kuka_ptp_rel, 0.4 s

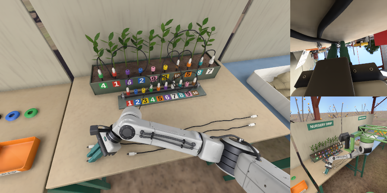R joints 33 42 -91 108 80 -61 133, 684 354 18, -28 77 -57, -94 -35 0, 12. Torso joints 459. Base. Head -12 50. Camera 517 179 536, 63 -13 -77, -21 -98 0

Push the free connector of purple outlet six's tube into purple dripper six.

PTP_REL {A1 -0.21, A2 0.96, A3 0.78, A4 1.26, A5 0.08, A6 -0.91, A7 1.30}
GRIP(0.2)
